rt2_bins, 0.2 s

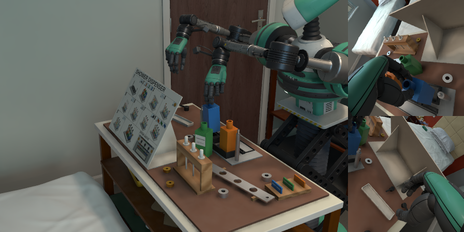R 420 -390 1055, 0 0 -100, 86 50 0, 37, tips 15 21 124, 24 73 125, 6 73 125, -10 40 67, -21 39 60. L 427 -110 1008, 0 0 -100, -73 -69 0, 14, tips 15 -31 124, 24 -60 126, 6 -60 125, -10 -42 56, -22 -42 51. Base. Camera 1271 1227 1627, -42 -82 -40, -89 46 -1

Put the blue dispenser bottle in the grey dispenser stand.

0 128 128 128 128 128 128 158 128 128 128 128 128 128 128 128 128 128 128 128 128 128 128 129 126 124 128 128 139 255 128 128 128 128 128 128 128 128 128 128 128 128 128 128 128 128 128 128
